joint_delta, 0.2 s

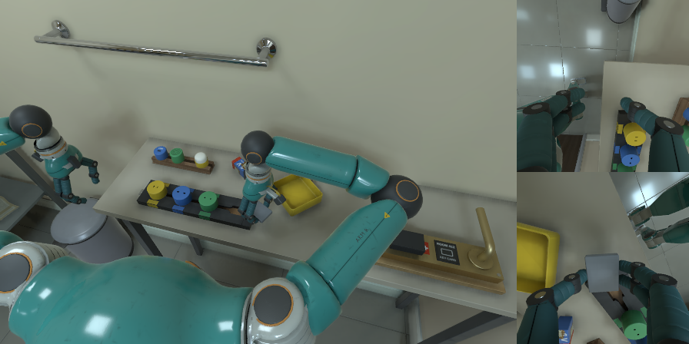R joints 104 68 -55 128 106 -99 -60, 373 -144 67, -1 2 -100, -84 55 2, 39, tips 0 -29 145, 12 28 147, -12 28 147. L joints 133 111 -87 131 -64 96 43, 338 336 116, 1 0 -100, 99 -10 1, 50, tips 0 34 145, 12 -33 146, -12 -33 146. Torso joints 405. Base. Camera -41 -238 705, 65 14 -75, 18 -98 -4

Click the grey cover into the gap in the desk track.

R519414489454474483402485t500513497i500489498m500490498 L500501500500500499499501t500500500i500500500m500500500 B500500500
